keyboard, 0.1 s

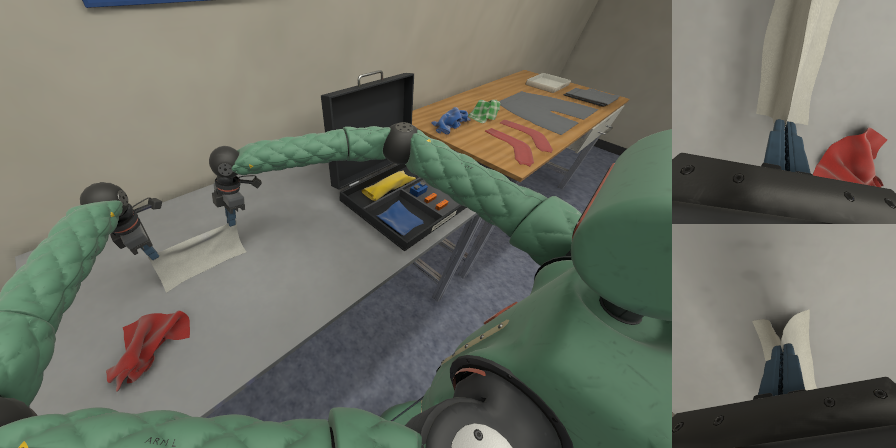R -309 665 698, -11 99 -9, 64 0 -77, 2. L -492 664 554, 11 99 9, 63 0 -78, 2. Base. Camera 772, 3 69 72, 100 -4 0

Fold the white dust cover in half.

R> r10 x1 L> r10 x2
